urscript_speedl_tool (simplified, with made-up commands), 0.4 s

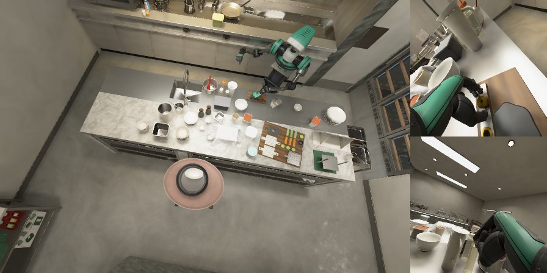R 519 1642 1656, -12 55 -83, -42 -78 -46, 0, tips 21 44 80, 18 48 125, 6 43 75, -10 40 66, -22 39 60. L 737 1884 1319, 0 100 -1, 100 0 8, 38, tips 15 -20 125, 24 -74 126, 6 -73 125, -10 -40 66, -22 -39 60. Base. Camera 1925, 5 93 37, 100 -5 0

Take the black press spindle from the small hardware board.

right: speedl(in_tool([0.000, 0.000, 0.000, 0.00, 0.00, 0.00]), a=5)
right: rq_move(255)
right: set_thumb([0.000, 0.000, 0.000])
right: set_index([0.000, 0.000, 0.000])
right: set_middle([0.000, 0.000, 0.000])
right: set_ring([0.000, 0.000, 0.000])
right: set_little([0.000, 0.000, 0.000])
left: speedl(in_tool([0.001, 0.003, -0.151, 0.00, 0.00, 0.00]), a=5)
left: rq_move(146)
left: set_thumb([0.000, 0.005, 0.000])
left: set_index([0.000, -0.005, 0.000])
left: set_middle([0.000, -0.004, 0.000])
left: set_ring([0.000, 0.000, 0.000])
left: set_little([0.000, 0.000, 0.000])
set_base([0.000, 0.000, 0.000])
